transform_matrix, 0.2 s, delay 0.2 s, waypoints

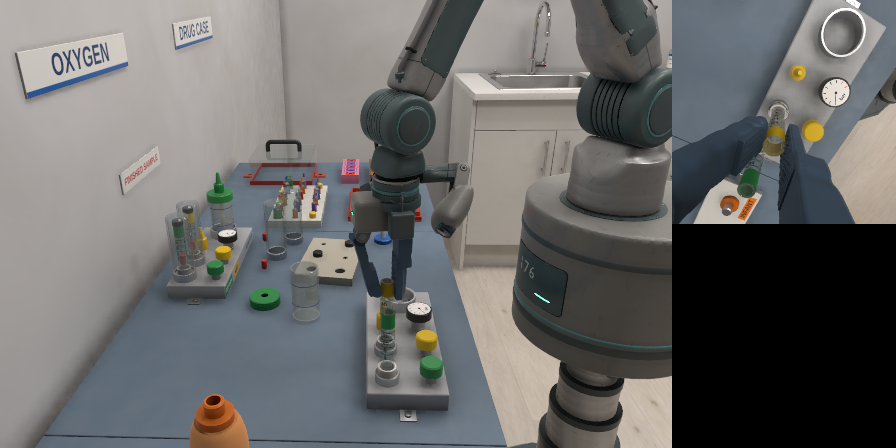R 477 101 142, 0 0 -100, -99 11 0, 18. Base. Camera 722 763 549, -22 -89 -40, -97 24 -2
matrix: -0.108 -0.994 -0.002 0.477 -0.994 0.108 0.000 0.101 0.000 0.002 -1.000 0.142; gripper: 0.018
base: 0.000 0.000 0.000

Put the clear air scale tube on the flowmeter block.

matrix: -0.108 -0.994 -0.001 0.477 -0.994 0.108 0.000 0.101 0.000 0.001 -1.000 0.132; gripper: 0.015
base: 0.001 -0.001 0.000
